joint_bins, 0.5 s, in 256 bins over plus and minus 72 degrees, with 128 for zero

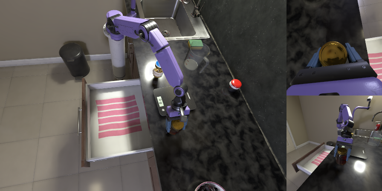R joints 45 -27 57 63 -25 33 -136, 656 -331 961, 38 -37 -85, -70 -71 0, 69. Camera 574 -612 1663, -19 42 -89, 81 57 9

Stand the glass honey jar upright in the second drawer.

127 129 121 126 133 136 121 161
